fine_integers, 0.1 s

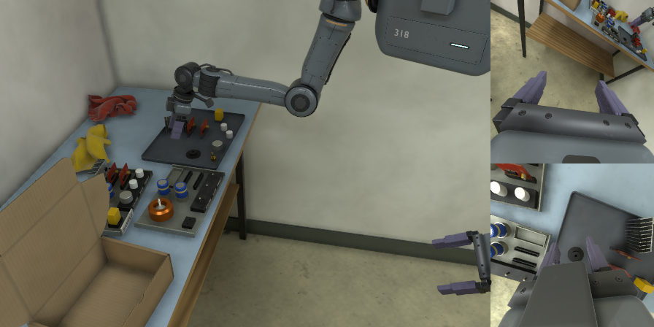R 300 -706 118, 23 -24 -94, -61 -79 5, 53. L 380 209 155, 29 -80 -52, -83 -48 29, 94. Base. Camera 1125 301 921, -61 -52 -60, -63 78 -4
30009,-70557,11754,27944,-9485,4456,5263,38044,20863,15464,20441,-9682,8963,9400,0,0,0

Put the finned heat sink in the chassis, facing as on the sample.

26431,-74391,11685,28357,-9898,3319,5263,38054,20819,15439,20442,-9681,8962,9400,4,3,4
